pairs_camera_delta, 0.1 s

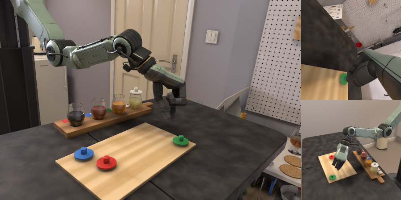R 67 46 713, 11 99 -2, 95 -10 31, 0, tips 19 44 149, 23 61 150, 7 52 89, -13 48 80. Camera 1293, 7 -94 -32

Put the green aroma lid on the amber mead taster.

position x=+1 y=+1 z=+0 rotation rx=+0.2 ry=-0.1 rz=+0.3 grip=+1 thumb thumb_x=+0 thumb_y=+5 thumb_z=+0 index index_x=+0 index_y=+1 index_z=+0 middle middle_x=+0 middle_y=+0 middle_z=+0 ring ring_x=+0 ring_y=+0 ring_z=+0
